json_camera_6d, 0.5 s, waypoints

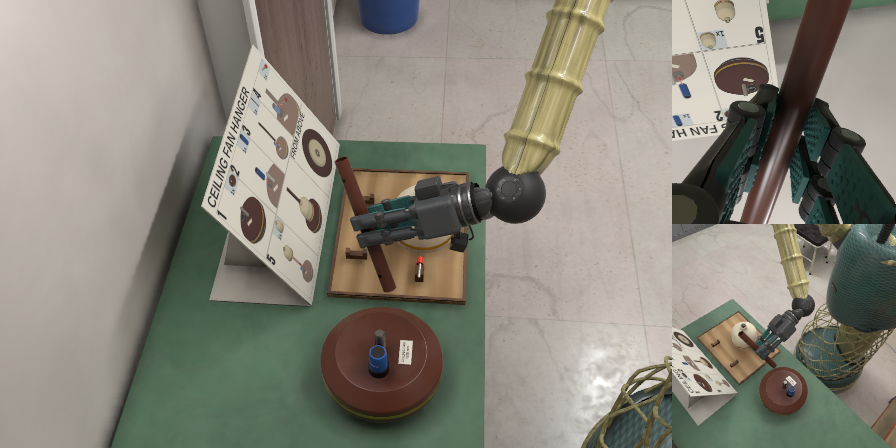R 51 3 1232, -90 20 38, -26 44 -86, 21. Camera 1181, -8 -65 -76
{"arm": {"position": [0.051, 0.003, 1.232], "rotation": [0.339, 0.877, 0.340, -0.261, 0.435, -0.862], "gripper": 0.021}}

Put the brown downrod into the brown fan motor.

{"arm": {"position": [0.059, 0.058, 1.153], "rotation": [0.161, 0.715, 0.681, 0.156, 0.663, -0.732], "gripper": 0.001}}
